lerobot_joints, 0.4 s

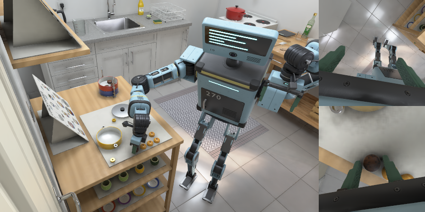R joints 96 38 -77 82 -112 94 114, 582 -277 28, 5 -14 -99, -95 -31 0, 46. L joints 18 140 40 105 147 -97 41, 341 266 434, 0 0 -100, 0 -100 0, 110. Torso joints 440. Base. Camera 1240 226 970, -69 -39 -62, -53 84 6
{"right_j1.pos": 95.6, "right_j2.pos": 37.8, "right_j3.pos": -76.6, "right_j4.pos": 81.5, "right_j5.pos": -111.5, "right_j6.pos": 93.7, "right_j7.pos": 113.7, "right_grip.pos": 41, "left_j1.pos": 17.8, "left_j2.pos": 140.4, "left_j3.pos": 39.6, "left_j4.pos": 105.4, "left_j5.pos": 146.7, "left_j6.pos": -96.8, "left_j7.pos": 40.5, "left_grip.pos": 100, "t1.pos": 439.7, "forward.pos": 0.0, "left.pos": 0.0, "turn_left.pos": 0.0}

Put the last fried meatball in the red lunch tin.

{"right_j1.pos": 95.1, "right_j2.pos": 37.6, "right_j3.pos": -76.7, "right_j4.pos": 81.3, "right_j5.pos": -111.8, "right_j6.pos": 93.1, "right_j7.pos": 113.7, "right_grip.pos": 41, "left_j1.pos": 17.8, "left_j2.pos": 140.4, "left_j3.pos": 39.6, "left_j4.pos": 105.4, "left_j5.pos": 146.7, "left_j6.pos": -96.8, "left_j7.pos": 40.5, "left_grip.pos": 100, "t1.pos": 439.8, "forward.pos": -0.1, "left.pos": -0.2, "turn_left.pos": 0.0}
